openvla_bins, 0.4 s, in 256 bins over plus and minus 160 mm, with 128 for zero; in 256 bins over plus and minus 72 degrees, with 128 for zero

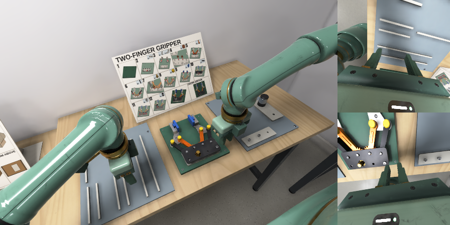R 197 92 558, 10 68 73, 88 -40 26, 20. L -119 171 487, 10 69 72, -38 -64 67, 64. Base. Camera 556, -10 -69 -72

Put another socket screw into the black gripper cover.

147 126 133 121 81 78 47 128 128 128 128 128 128 149 128 128 128
